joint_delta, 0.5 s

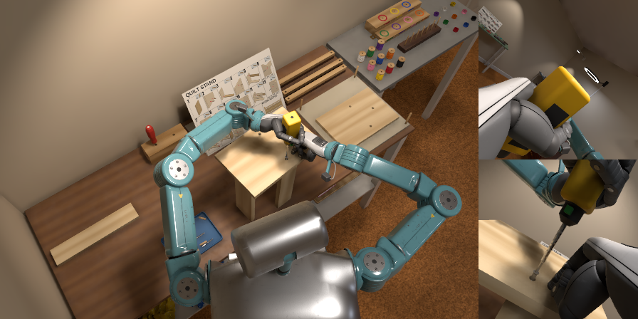R joints 88 59 -68 126 69 -46 45, 470 -103 1187, 21 44 -88, 77 48 42, 0, tips 21 44 80, 17 47 124, 6 43 74. L joints 119 10 -118 66 -143 -72 -10, 406 -96 1346, -91 -42 4, -42 91 -1, 0, tips 20 -38 119, 21 -49 123, 5 -37 119. Torso joints 346. Base. Camera -258 111 2397, 51 -2 -86, -8 -100 -2

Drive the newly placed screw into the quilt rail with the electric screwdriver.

R491493489492498499496500t500500500i500498499m500499500 L476488497481497480503500t500478491i498523487m500502498 T498 B500500500
